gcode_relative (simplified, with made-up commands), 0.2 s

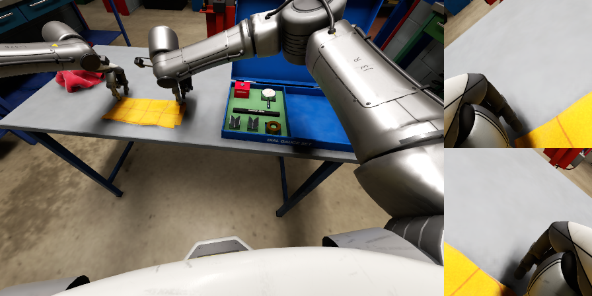R 691 76 848, -17 4 -98, 95 -25 -17, 18, tips 15 27 134, 16 75 135, 7 47 80, -11 43 71. L 752 313 847, -17 4 -98, -95 25 18, 17, tips 15 -27 134, 16 -74 136, 7 -47 80, -11 -43 71. Base. Head -8 54. Camera 129 -8 1270, 58 -8 -81, -14 -99 0

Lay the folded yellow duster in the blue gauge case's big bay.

T1 G91 G1 X-0.3 Y0.2 Z13.5 A0.0 B0.0 C0.0 S27.8
T1 M100 (thumb) -1.0 -2.8 0.0
T1 M100 (index) 0.0 3.0 0.0
T2 G91 G1 X-0.8 Y0.2 Z11.9 A0.0 B0.0 C0.0 S27.1
T2 M100 (thumb) -1.1 4.6 0.0
T2 M100 (index) 0.0 -4.7 0.0
